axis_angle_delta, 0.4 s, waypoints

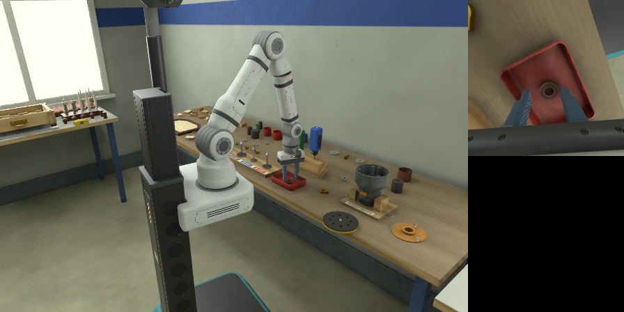R 440 50 796, 1 0 -100, -98 22 -1, 44. Base. Camera -399 -1061 1484, 41 82 -39, 89 -46 -4

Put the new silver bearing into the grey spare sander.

position: 0.1 2.7 10.7; rotation: 0.00 -0.01 1.00 10.5; gripper: 4.8
base: 0.0 0.0 0.0
